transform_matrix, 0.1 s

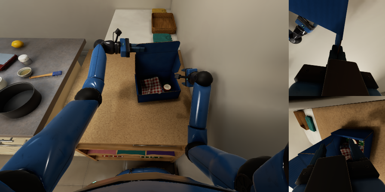R 643 -277 183, 73 3 -68, -68 -4 -74, 70. L 744 -22 322, 11 -98 -14, 97 8 21, 6. Base. Head -3 54. Camera 102 -3 752, 58 -3 -81, -5 -100 0
right matrix: 0.049 -0.677 0.735 0.643 -0.999 -0.041 0.028 -0.277 0.011 -0.735 -0.678 0.183; gripper: 0.070
left matrix: 0.191 0.975 0.115 0.744 0.161 0.084 -0.983 -0.022 -0.968 0.207 -0.141 0.322; gripper: 0.006
base: 0.000 0.000 0.000
head: -0.049 0.950

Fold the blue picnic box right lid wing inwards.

right matrix: 0.057 -0.653 0.755 0.634 -0.998 -0.040 0.040 -0.260 0.004 -0.756 -0.655 0.189; gripper: 0.062
left matrix: 0.191 0.975 0.116 0.745 0.158 0.086 -0.984 -0.023 -0.969 0.206 -0.138 0.321; gripper: 0.000
